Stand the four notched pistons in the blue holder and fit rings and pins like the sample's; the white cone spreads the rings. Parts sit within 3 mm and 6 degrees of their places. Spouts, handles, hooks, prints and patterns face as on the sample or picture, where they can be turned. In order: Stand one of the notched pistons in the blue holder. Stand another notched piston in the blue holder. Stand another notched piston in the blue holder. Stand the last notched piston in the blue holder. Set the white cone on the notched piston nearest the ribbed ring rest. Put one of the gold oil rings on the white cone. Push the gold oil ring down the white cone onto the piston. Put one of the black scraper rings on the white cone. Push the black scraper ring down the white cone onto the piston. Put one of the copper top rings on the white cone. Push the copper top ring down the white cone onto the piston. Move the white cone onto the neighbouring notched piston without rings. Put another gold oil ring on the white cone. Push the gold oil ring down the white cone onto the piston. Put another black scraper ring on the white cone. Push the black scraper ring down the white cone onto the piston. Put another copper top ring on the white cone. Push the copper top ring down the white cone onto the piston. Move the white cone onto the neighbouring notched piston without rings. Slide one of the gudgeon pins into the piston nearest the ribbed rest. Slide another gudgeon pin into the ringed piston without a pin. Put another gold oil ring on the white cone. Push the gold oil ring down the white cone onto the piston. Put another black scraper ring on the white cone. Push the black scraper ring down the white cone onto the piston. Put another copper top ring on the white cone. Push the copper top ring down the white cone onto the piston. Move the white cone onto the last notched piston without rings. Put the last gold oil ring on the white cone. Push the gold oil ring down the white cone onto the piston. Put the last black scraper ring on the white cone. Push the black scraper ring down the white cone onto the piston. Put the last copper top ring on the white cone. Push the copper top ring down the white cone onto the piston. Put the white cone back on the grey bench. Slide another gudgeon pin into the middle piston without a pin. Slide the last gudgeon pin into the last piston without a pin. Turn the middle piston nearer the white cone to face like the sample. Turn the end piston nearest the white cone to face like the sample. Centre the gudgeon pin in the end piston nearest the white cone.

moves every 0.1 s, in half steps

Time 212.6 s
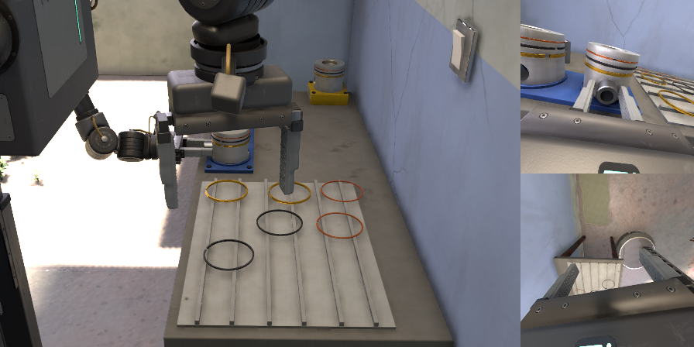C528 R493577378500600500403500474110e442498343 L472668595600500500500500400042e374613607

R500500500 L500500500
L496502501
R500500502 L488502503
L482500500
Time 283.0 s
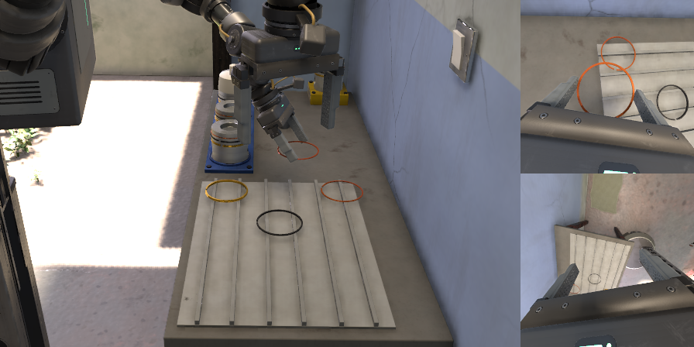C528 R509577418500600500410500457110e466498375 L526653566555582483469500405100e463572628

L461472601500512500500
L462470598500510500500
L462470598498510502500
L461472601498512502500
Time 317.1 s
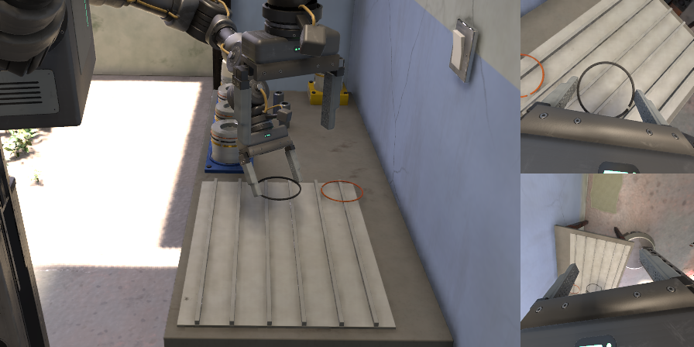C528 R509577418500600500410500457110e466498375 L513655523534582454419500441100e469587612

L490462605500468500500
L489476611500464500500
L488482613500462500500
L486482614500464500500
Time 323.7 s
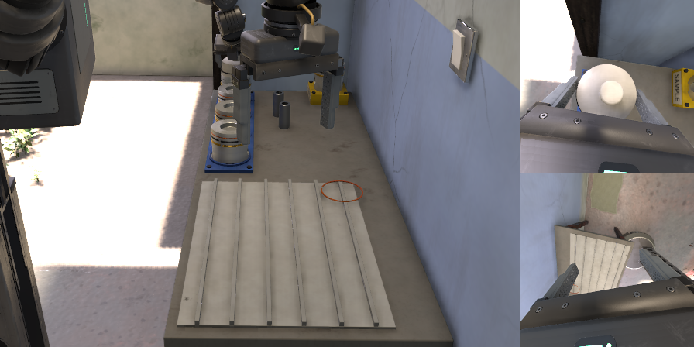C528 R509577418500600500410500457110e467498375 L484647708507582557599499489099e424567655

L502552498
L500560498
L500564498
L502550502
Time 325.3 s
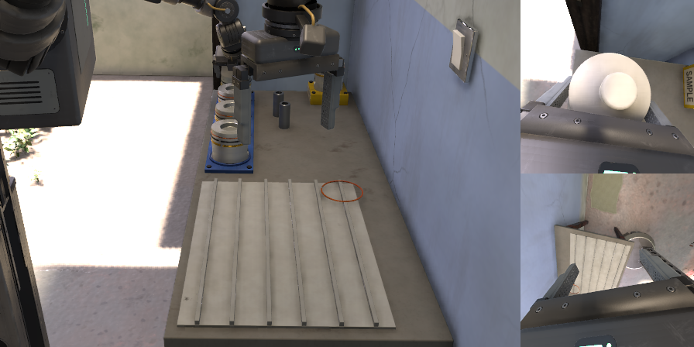C528 R509577418500600500410500457110e467498375 L484656708506581558599500489109e426571653

L500462500
L501432496500502500500
L505408487500504500500
L515402466500512500500
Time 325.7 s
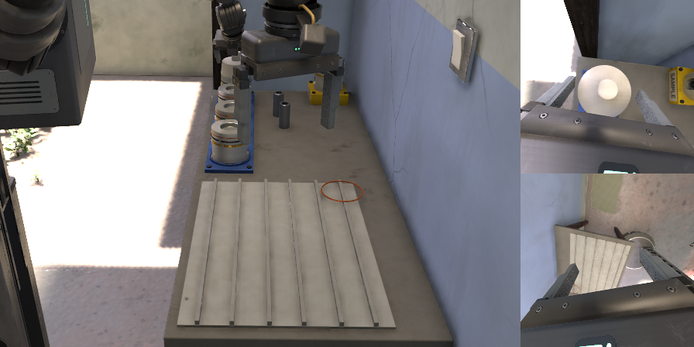C528 R509577418500600500410500457110e467498375 L485643706507581558599500488109e422565656

L528416439500520500500
L537448416500528500500
L546480402498534500500
L551504395498538500500
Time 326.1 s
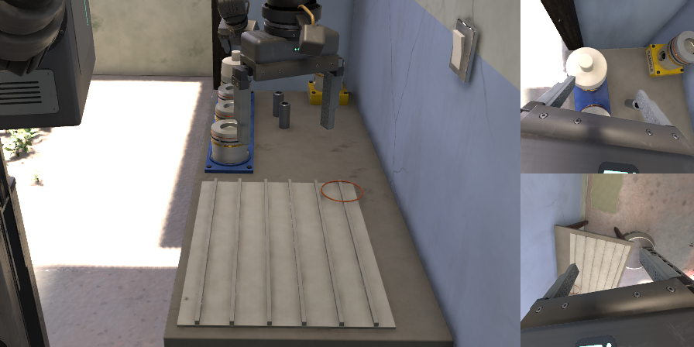C528 R509577418500600500410500457110e467498375 L494631688520581554594500466109e420561657

L552518390500540500500
L548522391500538500500
L548522391498538500500e528510488
L547520389498538500500
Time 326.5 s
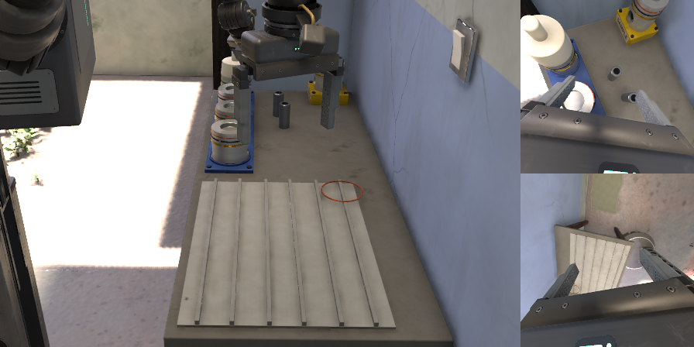C528 R509577418500600500410500457110e467498375 L503635667533581548582500443109e424563655

L548520391500538500500
L546522392500538500500
L548520391500538500500
L548520391498538500500
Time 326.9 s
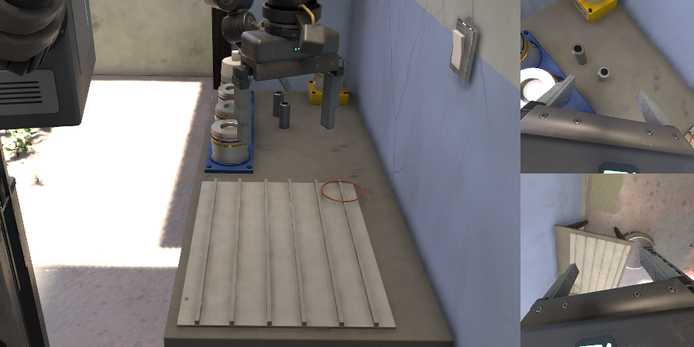C528 R509577418500600500410500457110e467498375 L515640641546581535561500421109e432567652

L546520392498538500500
L544520390500538500500
L546520390500538498500e545516470
L546520392500536498500
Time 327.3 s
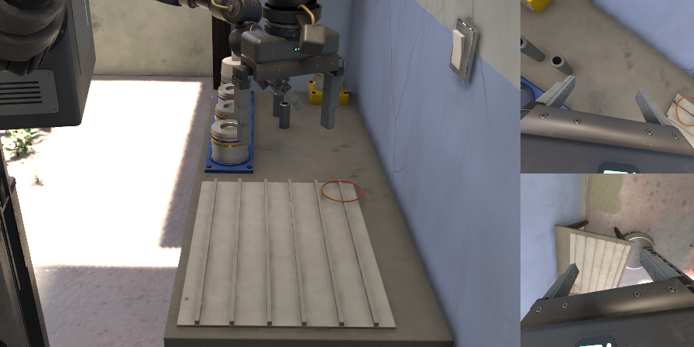C528 R509577418500600500410500457110e467498375 L524644621553582523540500408109e441572646

L546518392500536500500
L544520390500538500500
L544520390500538500500
L543520388498538500500
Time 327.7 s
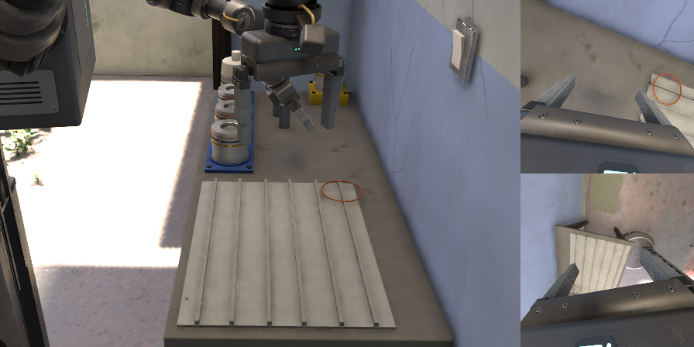C528 R509577418500600500410500457110e467498375 L535648595557582506510500400109e451576638

L543518388498538500500
L542518391500538500500
L542520391500538498500
L542518393500538498500
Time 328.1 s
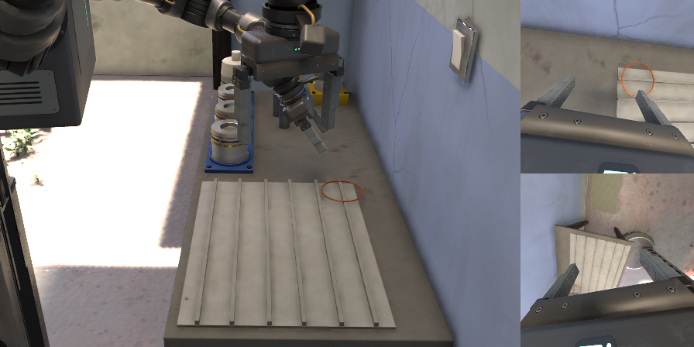C528 R509577418500600500410500457110e467498375 L544653572557582490482500402109e462580626

L542520393500538500500
L539524397500536500500
L535530406500532500500
L523534436500520500500
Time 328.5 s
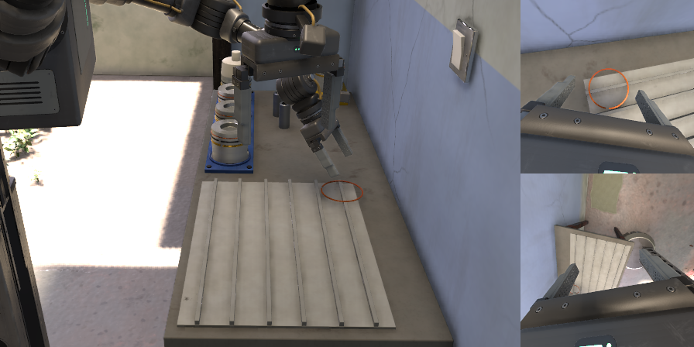C528 R509577418500600500410500457110e467498375 L553659551552582476458500409109e472583610

L510536469500510500500
L501528494
hold
hold
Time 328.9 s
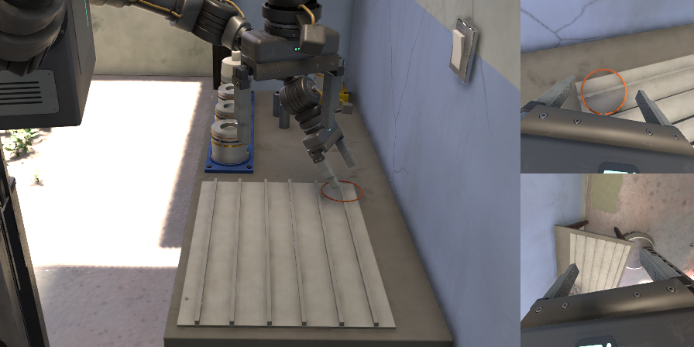C528 R509577418500600500410500457110e467498375 L553663549551582475456500410109e473586606

hold
L502512498
L502528498498500500500
L502538500
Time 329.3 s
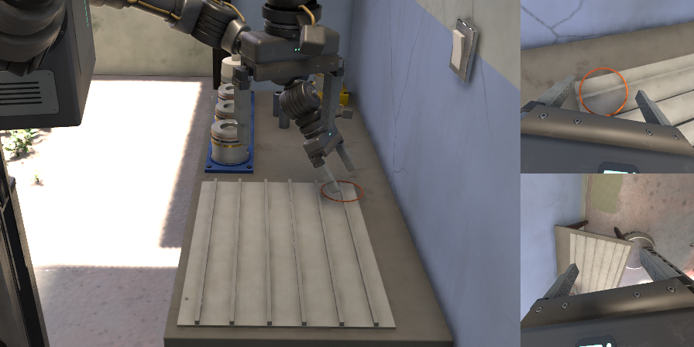C528 R509577418500600500410500457110e467498375 L554666548551582474456500410109e473587605

L502540502
L500536500
L500526500
hold
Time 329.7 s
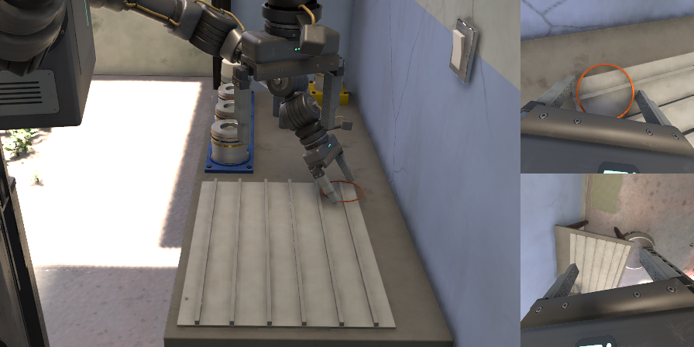C528 R509577418500600500410500457110e467498375 L554674549551582474456499410109e473591602

L498504500
hold
L500500500500500500490
hold
hold
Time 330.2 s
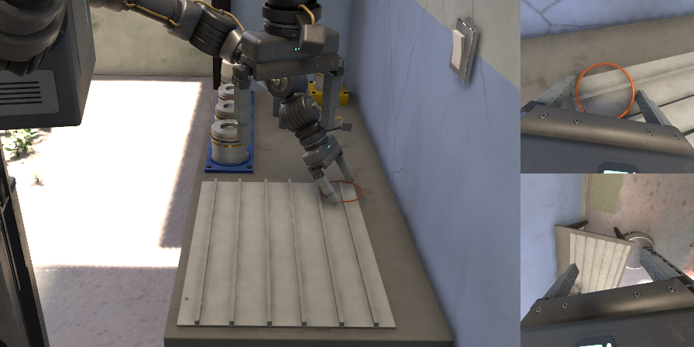C528 R509577418500600500410500457110e467498375 L554674548551582474456499410109e472591601

hold
hold
hold
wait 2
L497482507500498500500
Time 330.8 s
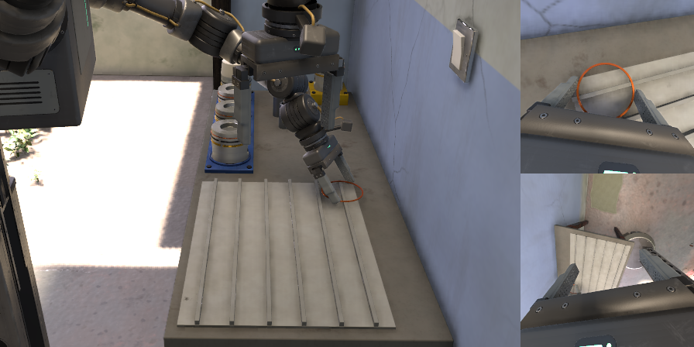C528 R509577418500600500410500457110e467498375 L554674548551582474456499410100e472591601

L494464518500494500500
L483456545500484500500e485474554
L469462574500476500500e473478571
L463466594500470500500e460482580
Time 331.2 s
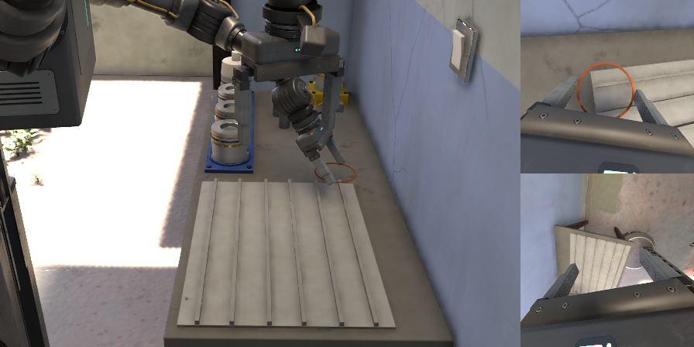C528 R509577418500600500410500457110e467498375 L549665560555582481468500405100e469587612

L461472601500468500500e455486575
L461474603500466500500
L461474601500466500500
L461472601500466500500
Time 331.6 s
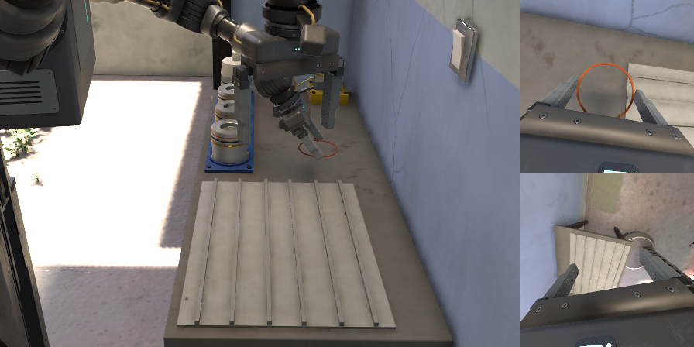C528 R509577418500600500410500457110e467498375 L540659582558582495493500400100e459584627

L461472601500468502500
L459472603500466502500
L459472603500466500500
L459472603500466500500
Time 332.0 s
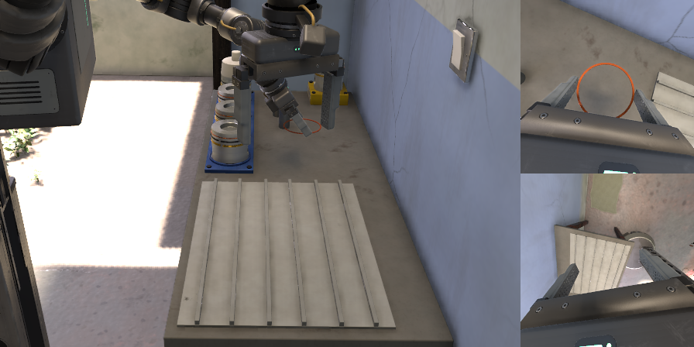C528 R509577418500600500410500457110e467498375 L531653603557582510517499402100e448580638

L459472603500466500500
L457472604500466500500
L457472602500468502500e459470536
L457472602500468502500e462464533
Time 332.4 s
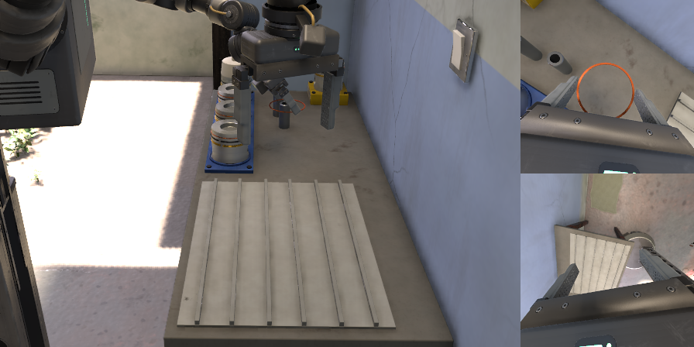C528 R509577418500600500410500457110e467498375 L522647625553582523541499409100e438574647

L457472602500466500500e461472527
L457472602500466500500e460474525
L457472602500466502500
L457472602500466502500
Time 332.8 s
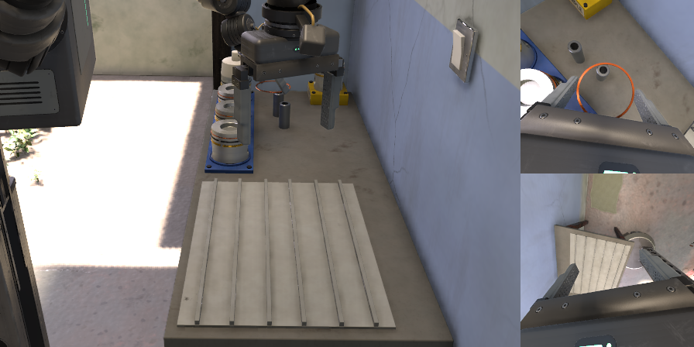C528 R509577418500600500410500457110e467499375 L512641647545582535562499422100e430568653

L457472602500468500500
L455472602500466500500
L455472602502466500500
L455472602502466502500
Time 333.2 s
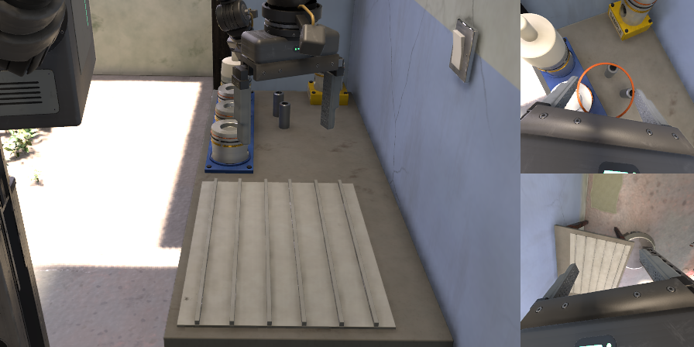C528 R509577418500600500410500457110e467498375 L504636666537582544578499437100e422564656

L454470600500466502500
L454472600500466500500
L454472600500466500500
L454472600500466500500
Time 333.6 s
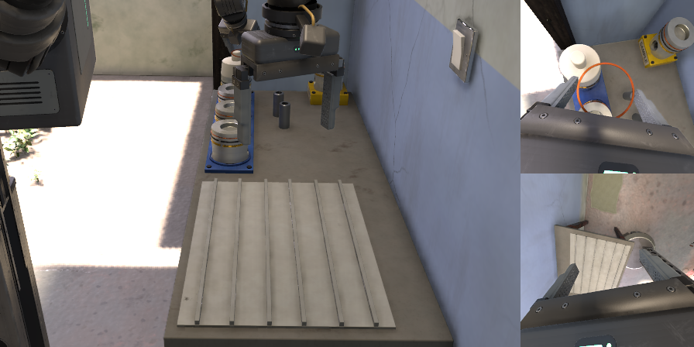C528 R509577418500600500410500457110e467498375 L494630687524582551591499458100e417561658

L455480596500466500500
L461508584502472502500
L471534566502478502500
L483546536
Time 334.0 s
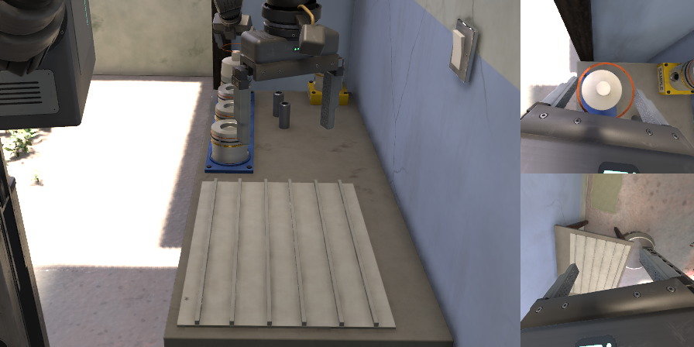C528 R509577418500600500410500457110e467499375 L484632706512582555598500480100e417561658

L494540511500496500500
L498524500
hold
hold
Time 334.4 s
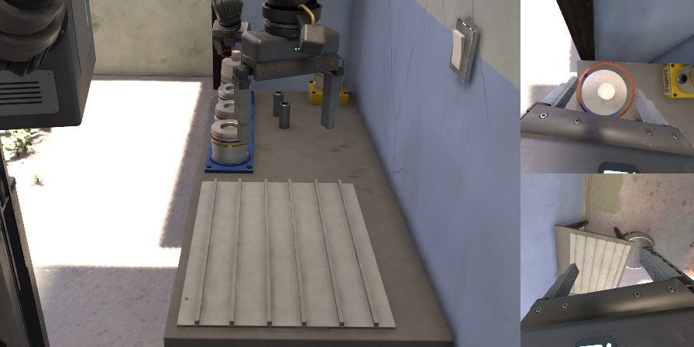C528 R509577418500600500410500457110e467498375 L484636706511582555598500480100e418563657

hold
L500510500502500500500
L498522498
L497532497
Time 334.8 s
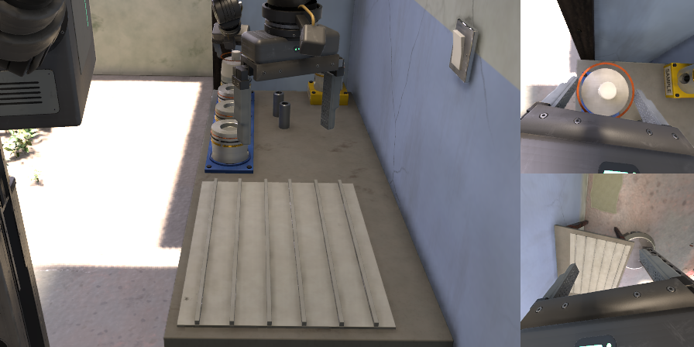C528 R509577418500600500410500457110e467498375 L484639706511582556598500480100e418564657

L500536498e507508496
L502532500
L502526500502500500507
L500516500
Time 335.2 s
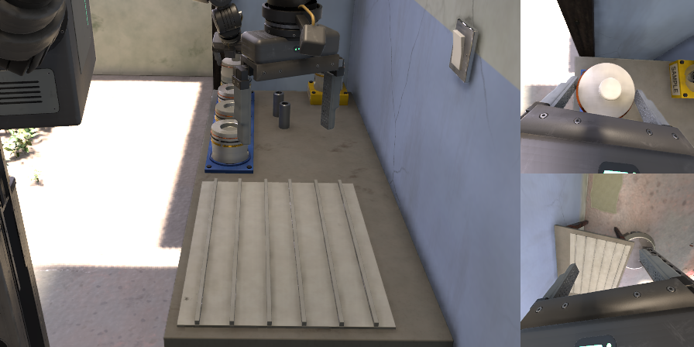C528 R509577418500600500410500457110e467498375 L484645706511582557598500480101e419566657

L498506500500500500500
L498498500
hold
L502492502494500501500
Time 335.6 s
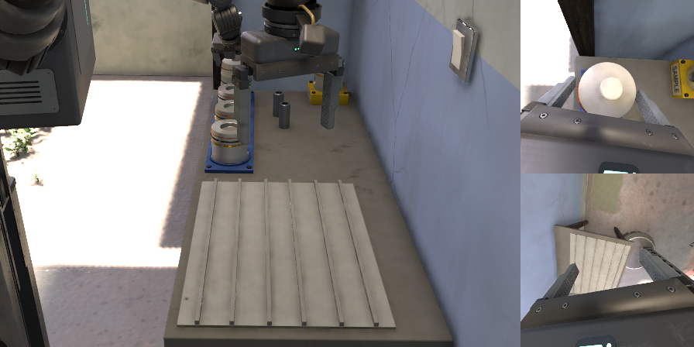C528 R509577418500600500410500457110e467498375 L484646706511582556598500480107e419566656

L503486503490500502500
L501484506488500503500
L501488504490500502500
L500492502494500501500
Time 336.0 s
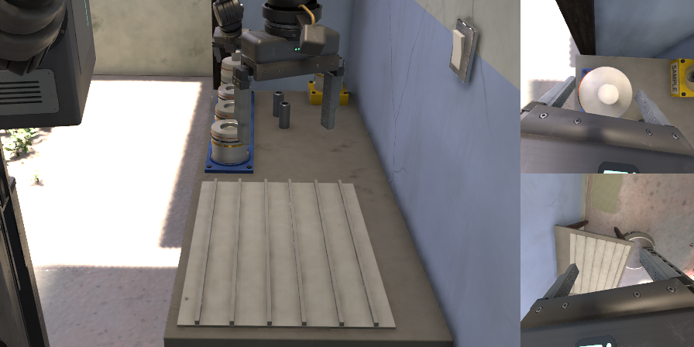C528 R509577418500600500410500457110e467498375 L484643707510586550598500481107e421564656

hold
hold
L500500500500500500489
hold
hold
